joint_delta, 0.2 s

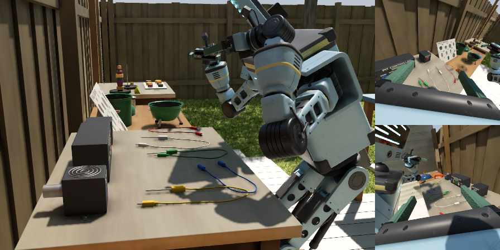R joints 40 45 50 127 -48 87 -23, 325 -340 1157, 35 93 -7, 93 -35 6, 110. L joints 91 44 -1 143 -93 88 29, 387 174 1213, 63 -72 -30, -76 -65 -4, 110. Torso joints 372. Base. Camera 688 1341 1281, -17 -96 -25, -99 17 0

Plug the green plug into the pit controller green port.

L501496466493472497515500 B500500500
